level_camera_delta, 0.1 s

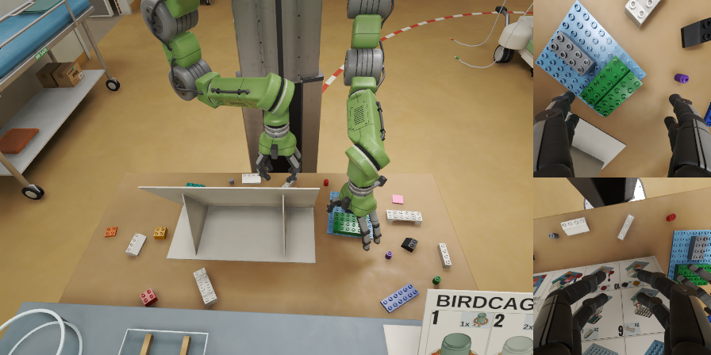R -9 642 617, 0 100 0, 98 0 -20, 43, tips 19 -30 146, 18 29 146, -18 29 146, -18 -30 146. L 184 739 504, 0 100 0, 53 0 -85, 126, tips 19 74 147, 18 -75 147, -18 -73 147, -18 74 147. Base. Camera 802, -5 73 68, 100 7 0

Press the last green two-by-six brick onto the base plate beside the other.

R500500500500500500499i500500500m500500500r500500500 L501497505500545500500t500499500i500501500m500500500r500499500 B500500500
